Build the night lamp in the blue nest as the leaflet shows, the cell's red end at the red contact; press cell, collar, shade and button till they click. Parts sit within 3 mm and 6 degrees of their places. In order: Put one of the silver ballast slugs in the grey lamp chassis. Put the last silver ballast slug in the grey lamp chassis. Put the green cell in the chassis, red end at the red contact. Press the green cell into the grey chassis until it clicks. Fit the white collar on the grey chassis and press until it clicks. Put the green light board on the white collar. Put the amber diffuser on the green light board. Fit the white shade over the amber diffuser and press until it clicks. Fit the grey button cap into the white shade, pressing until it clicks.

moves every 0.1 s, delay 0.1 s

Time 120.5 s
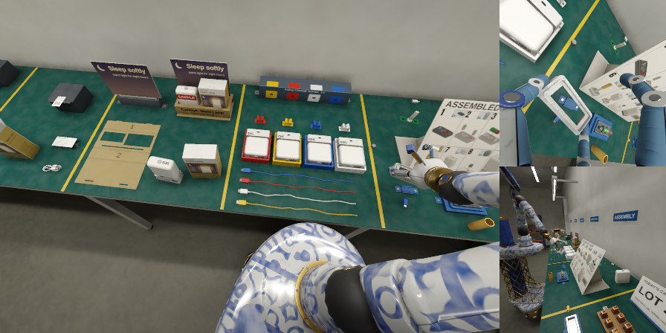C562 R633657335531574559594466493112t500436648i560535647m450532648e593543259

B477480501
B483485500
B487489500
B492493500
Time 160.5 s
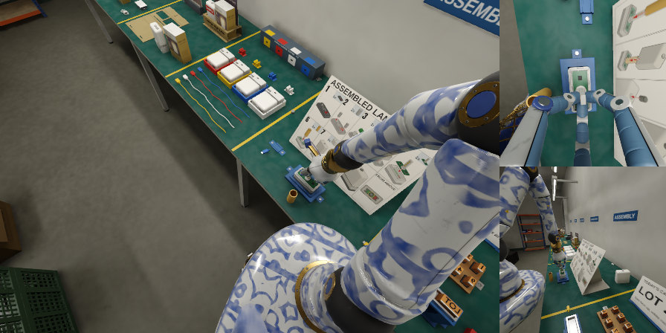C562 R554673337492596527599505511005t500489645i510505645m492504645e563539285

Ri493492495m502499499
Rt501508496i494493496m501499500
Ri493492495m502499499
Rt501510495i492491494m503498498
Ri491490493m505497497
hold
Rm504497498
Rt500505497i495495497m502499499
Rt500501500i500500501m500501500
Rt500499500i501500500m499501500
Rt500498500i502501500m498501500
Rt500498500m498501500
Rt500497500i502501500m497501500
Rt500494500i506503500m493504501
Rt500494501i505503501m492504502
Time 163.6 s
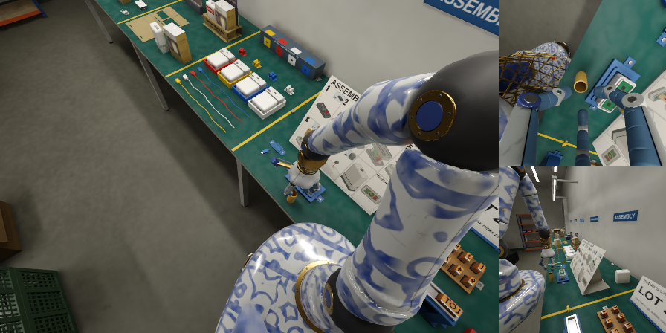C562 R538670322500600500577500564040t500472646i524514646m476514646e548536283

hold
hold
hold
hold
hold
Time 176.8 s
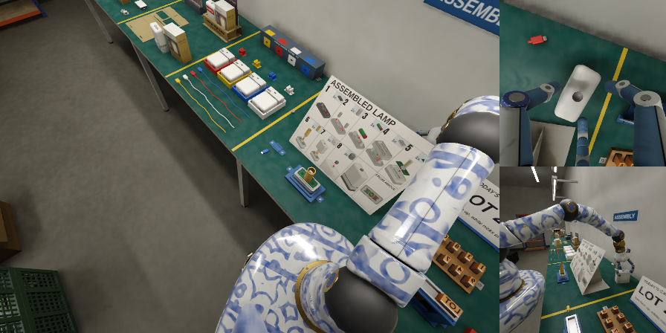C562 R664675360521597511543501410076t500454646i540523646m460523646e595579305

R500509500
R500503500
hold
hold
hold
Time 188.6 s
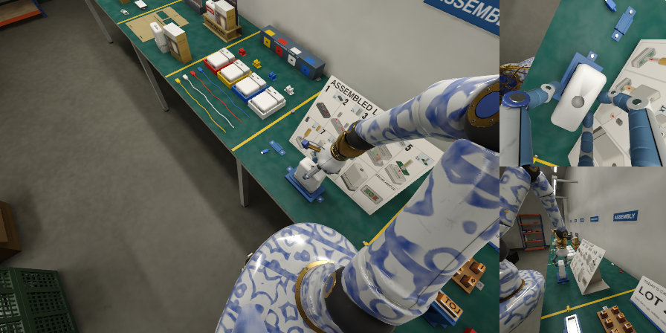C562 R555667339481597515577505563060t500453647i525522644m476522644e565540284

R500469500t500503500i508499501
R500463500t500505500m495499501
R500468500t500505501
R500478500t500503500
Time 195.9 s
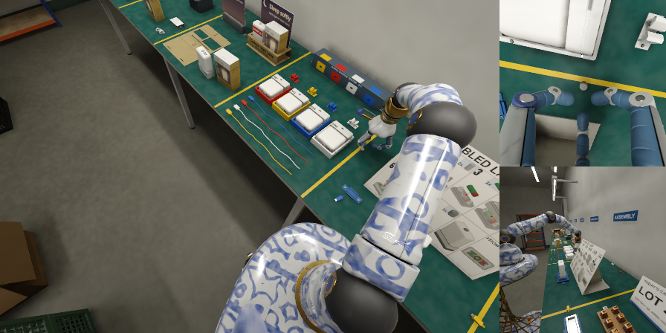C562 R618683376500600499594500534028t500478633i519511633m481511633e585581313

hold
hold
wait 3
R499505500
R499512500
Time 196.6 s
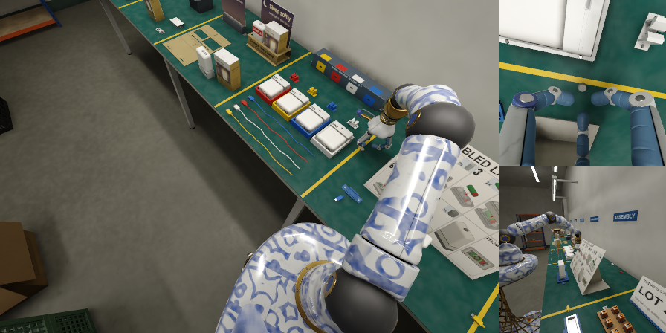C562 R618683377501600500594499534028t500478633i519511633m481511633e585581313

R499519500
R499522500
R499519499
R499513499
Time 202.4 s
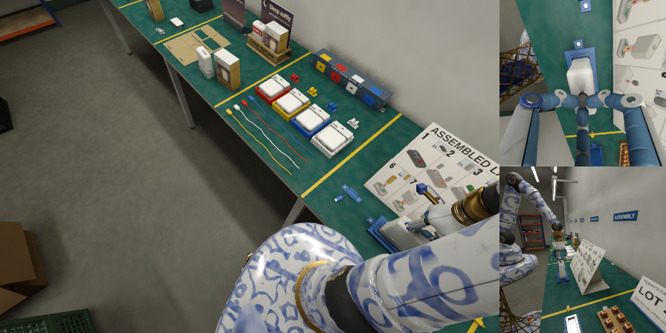C562 R621660286500600500600500500010t500486632i511506632m489506632e575534263

R500504500
R500503500
R500503500
R500504500
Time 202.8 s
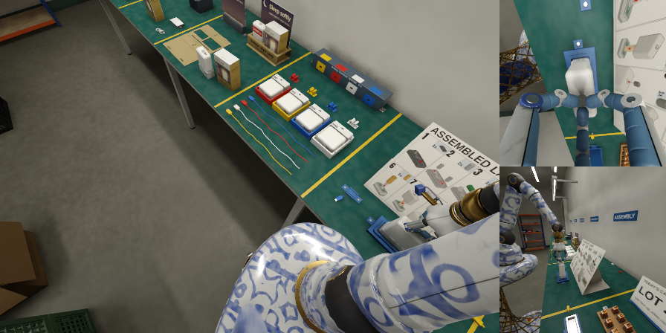C562 R621661286500600500600500500010t500486632i511506632m489506632e576535264

R500504500
R500504500
hold
R500501500
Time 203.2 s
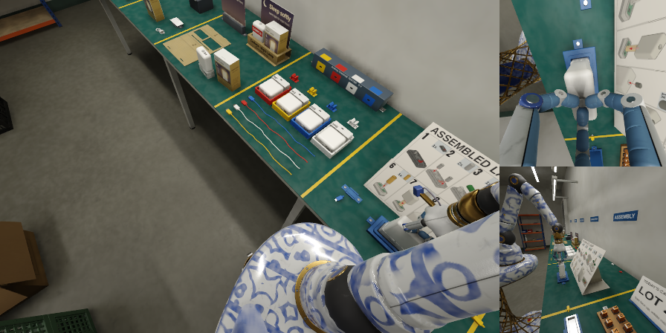C562 R621663286500600500600500500010t500486632i511506632m489506632e577536265

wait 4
R500502500t500513490i485490487m514489487
R500505500t500519485i479486479m521486479
R500506500i478486478m521485478
R499507500
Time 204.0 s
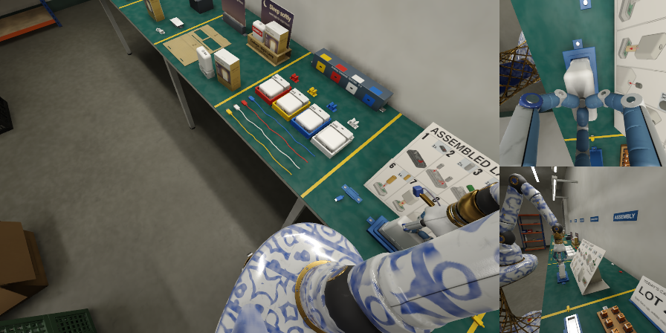C562 R621663286500600500600500500010t500486632i511506632m489506632e578536265

R499508500
R500508500i477487478m523487478
R500508500
R500509500
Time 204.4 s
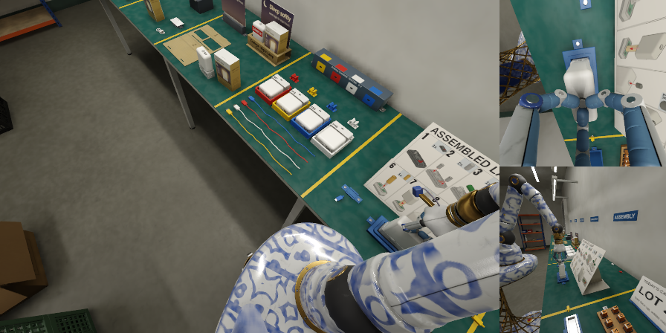C562 R621664287500600500600500500010t500486632i511507632m489506632e578536265

hold
hold
R499502500t500510494i487492490m513492490
R499497500t500500501i499500500m501500500
R500497500t500499500i501500500m499500500
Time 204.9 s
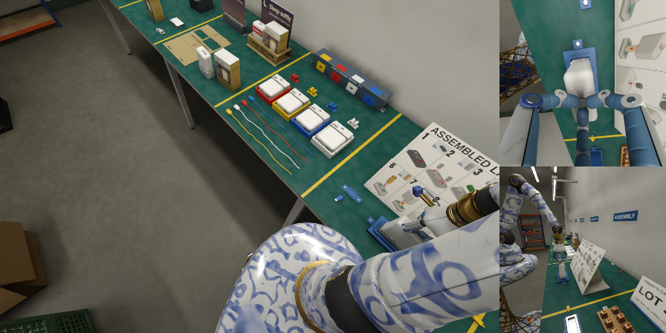C562 R621663286500600500600500500010t500486632i511507632m489506632e578536265

R500497500t500498499i501501499m499501499
Rt500497499i502501500m498501500
Rt500496500i504502500m496503500
Rt500494501i507504501m493504501
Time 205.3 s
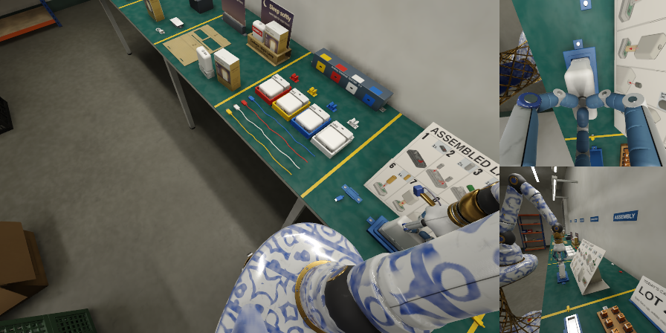C562 R621662286500600500600500500014t500484632i512507632m488507632e577536264

hold
hold
hold
R500490500t500498500i502501500m498501500
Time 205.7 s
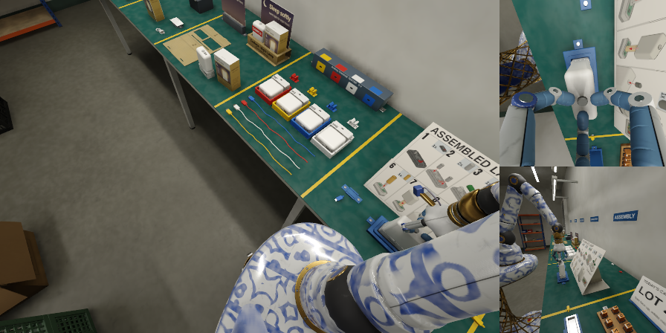C562 R621662286500600500600500500027t500479633i518511633m482511633e577536264

R500479499t500493500i506503500m494504500
R496465497t500489501i511506502m489506502
R492455495t500487507i514508509m485508509
R488455493t500483514i516509514m486508513
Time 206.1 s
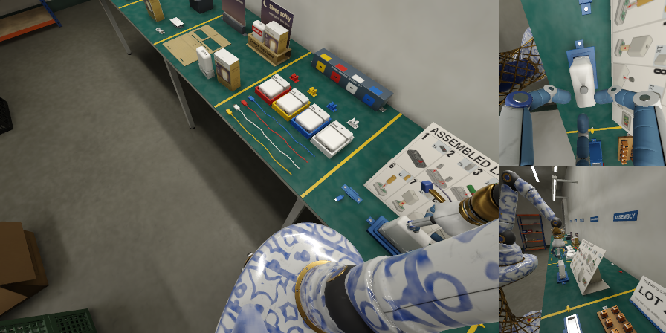C562 R620652286500600500600500500043t500470633i525515634m475515634e571533260

R487462491t500484512i514508511m486508511
R489473493
R493483495
R497492498
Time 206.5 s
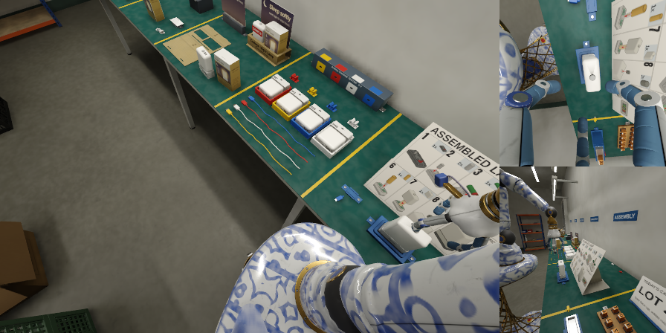C562 R615637283500600500600499500078t500453647i541523646m459523646e557528251

hold
hold
R500500500
hold
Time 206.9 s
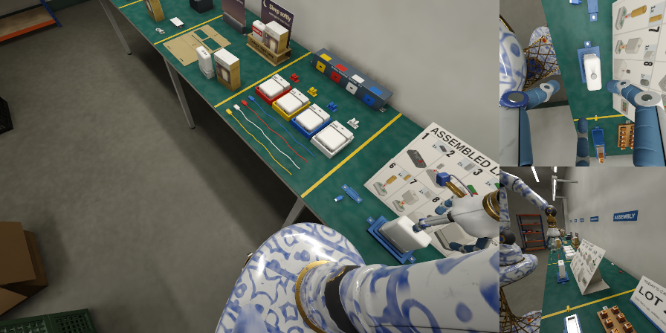C562 R614636282500600500600500500079t500452647i541524646m459524646e556528250

hold
hold
hold
hold
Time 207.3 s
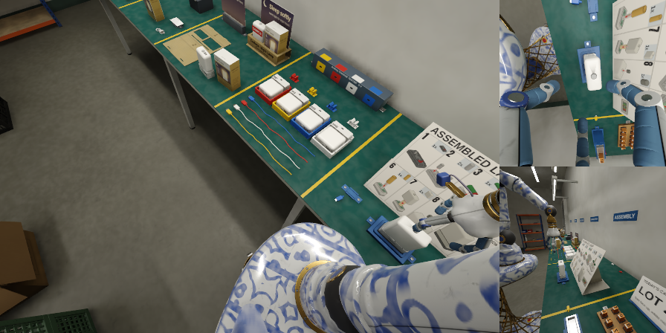C562 R614636282500600500600500500079t500452647i541524646m459524646e556528250

hold
hold
hold
hold
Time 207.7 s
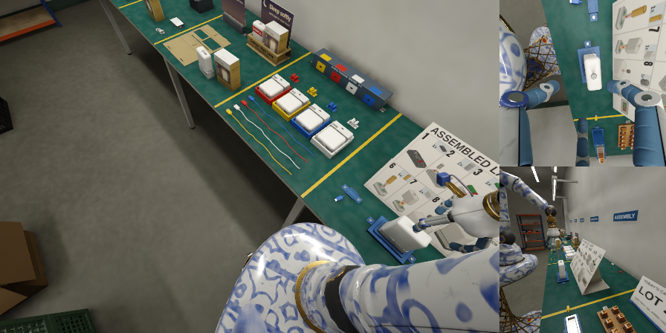C562 R614636282500600500600500500079t500452647i541524646m459524646e556528250

done
